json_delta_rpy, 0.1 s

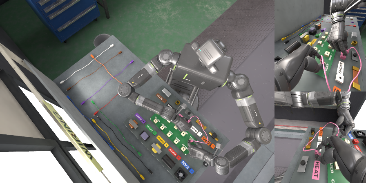R 344 62 59, -44 35 -83, 60 80 3, 5, tips 17 31 125, 24 58 126, 7 45 62, -10 43 56, -22 42 51. L 457 117 66, -54 -19 -82, -33 95 0, 5, tips 17 -33 125, 16 -60 126, 7 -45 63, -10 -43 56, -22 -42 51. Base. Camera 629 -180 1169, -31 -13 -94, -38 93 -1

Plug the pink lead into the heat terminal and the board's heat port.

{"right": {"position": {"x": -1.8, "y": 0.2, "z": 3.1}, "rotation": {"roll": -2.8, "pitch": -3.5, "yaw": -0.2}, "grip": 0.12, "thumb": {"thumb_x": -0.5, "thumb_y": -1.1, "thumb_z": 0.0}, "index": {"index_x": -2.7, "index_y": 2.6, "index_z": 0.0}, "middle": {"middle_x": 0.0, "middle_y": -1.0, "middle_z": 3.5}, "ring": {"ring_x": 0.1, "ring_y": -1.1, "ring_z": 3.1}, "little": {"little_x": 0.1, "little_y": -1.5, "little_z": 3.0}}, "left": {"position": {"x": -0.2, "y": 0.0, "z": 2.9}, "rotation": {"roll": 1.7, "pitch": -4.2, "yaw": 0.0}, "grip": 0.10, "thumb": {"thumb_x": -0.5, "thumb_y": 1.2, "thumb_z": 0.0}, "index": {"index_x": -0.5, "index_y": -1.7, "index_z": 0.0}, "middle": {"middle_x": 0.1, "middle_y": 0.4, "middle_z": 2.9}, "ring": {"ring_x": 0.1, "ring_y": 1.1, "ring_z": 2.1}, "little": {"little_x": -0.7, "little_y": 0.1, "little_z": 1.8}}}
